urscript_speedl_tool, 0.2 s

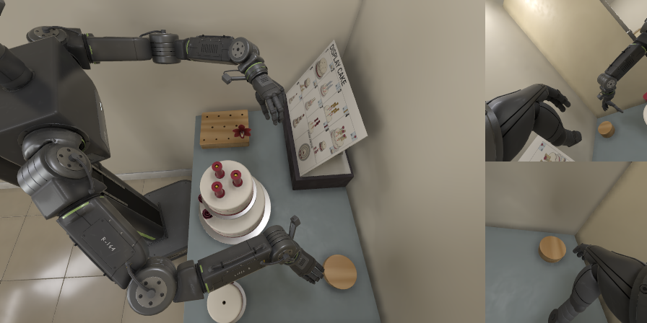R 125 797 76, 0 97 23, 77 15 -62, 81, tips 13 -31 89, 17 110 90, 3 111 91, -10 111 88, -25 103 72. L 44 533 411, 24 81 -53, -41 58 70, 44, tips 13 -11 105, 20 -68 106, 5 -67 105, -8 -34 55, -18 -33 50. Base. Camera 953, -6 89 46, 100 7 0

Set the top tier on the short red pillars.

speedl(in_tool([0.003, 0.002, 0.003, 0.00, 0.00, 0.00]), a=5) # right
rq_move(0) # right
set_thumb([0.000, 0.000, 0.000]) # right
set_index([0.000, 0.000, 0.000]) # right
set_middle([0.000, 0.000, 0.000]) # right
set_ring([0.000, 0.000, 0.000]) # right
set_little([0.000, 0.000, 0.000]) # right
speedl(in_tool([-0.005, 0.002, 0.002, 0.00, 0.00, 0.00]), a=5) # left
rq_move(114) # left
set_thumb([0.000, 0.000, 0.000]) # left
set_index([0.000, 0.000, 0.000]) # left
set_middle([0.000, 0.000, 0.000]) # left
set_ring([0.000, 0.000, 0.000]) # left
set_little([0.000, 0.000, 0.000]) # left
set_base([-0.232, 0.136, -0.34])
